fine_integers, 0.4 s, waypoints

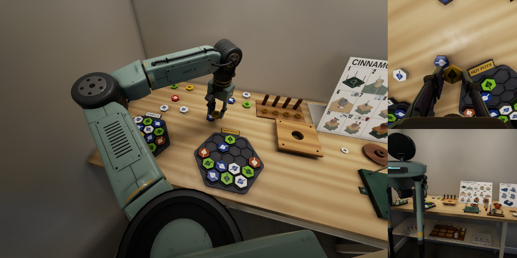R 664 -188 77, 2 0 -100, -75 -66 -1, 39. Base. Head -10 52. Camera 230 -13 541, 61 -11 -79, -17 -98 0
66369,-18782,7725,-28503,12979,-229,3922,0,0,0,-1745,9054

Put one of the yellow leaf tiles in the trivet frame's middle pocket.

53074,-19023,7518,-30198,8592,-65,3041,-1,5,0,-1744,9051
